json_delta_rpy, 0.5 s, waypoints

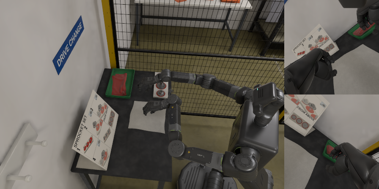R 726 -190 966, 28 10 -95, 91 30 30, 30, tips 15 24 124, 21 69 125, 4 69 125, -12 70 121, -28 72 109. L 603 -20 968, 28 9 -96, -90 -31 -30, 24, tips 15 -27 125, 21 -66 126, 4 -66 125, -13 -67 122, -27 -68 110. Base. Camera 303 758 2073, 28 -61 -75, -90 -43 1

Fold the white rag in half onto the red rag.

{"right": {"position": {"x": -11.7, "y": 1.8, "z": -21.7}, "rotation": {"roll": -0.8, "pitch": 3.8, "yaw": -0.6}, "grip": 0.46, "thumb": {"thumb_x": 0.0, "thumb_y": -9.0, "thumb_z": 0.0}, "index": {"index_x": 0.0, "index_y": 9.1, "index_z": 0.0}, "middle": {"middle_x": 0.0, "middle_y": 9.6, "middle_z": 0.0}, "ring": {"ring_x": 0.0, "ring_y": 9.6, "ring_z": 0.0}, "little": {"little_x": 0.5, "little_y": 7.5, "little_z": 0.0}}, "left": {"position": {"x": 3.2, "y": 9.2, "z": -20.6}, "rotation": {"roll": -0.8, "pitch": 3.8, "yaw": -0.5}, "grip": 0.37, "thumb": {"thumb_x": 0.0, "thumb_y": 7.9, "thumb_z": 0.0}, "index": {"index_x": 0.0, "index_y": -8.0, "index_z": 0.0}, "middle": {"middle_x": 0.0, "middle_y": -8.5, "middle_z": 0.0}, "ring": {"ring_x": 0.0, "ring_y": -7.5, "ring_z": 0.0}, "little": {"little_x": 0.0, "little_y": -8.5, "little_z": 0.0}}, "base": {"forward": -2.8, "left": 2.0, "turn_left": 0.0}}
